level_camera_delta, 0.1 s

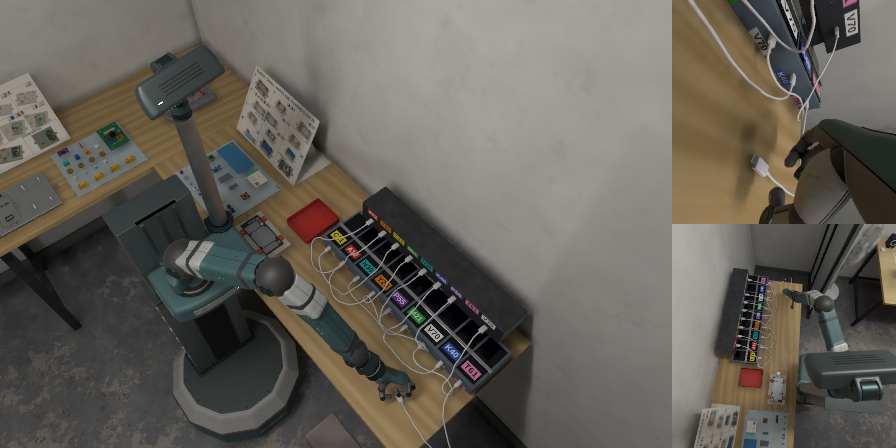R 134 1670 513, 7 87 -49, 99 0 14, 18, tips 17 24 107, 17 70 108, 7 44 75. Base. Camera 1703, -2 82 57, 100 3 0

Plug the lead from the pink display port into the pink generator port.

R503506502500499500497t500503500i500498500m500500499
